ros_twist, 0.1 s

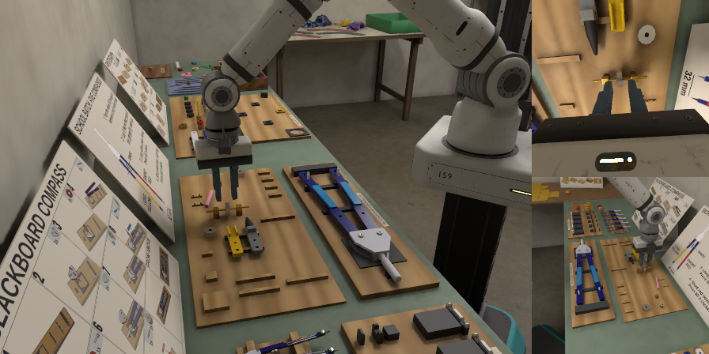R 492 -414 56, 0 0 -100, 73 -68 0, 23. Base. Camera 1147 132 511, -74 -50 -44, -55 83 -1

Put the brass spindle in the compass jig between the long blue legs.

twist: {linear: {x: -0.003, y: 0.000, z: -0.027}, angular: {x: 0.01, y: 0.01, z: -0.05}}
gripper: {position: 0.023}
cmd_vel: {linear: {x: 0.000, y: 0.000}, angular: {z: 0.00}}
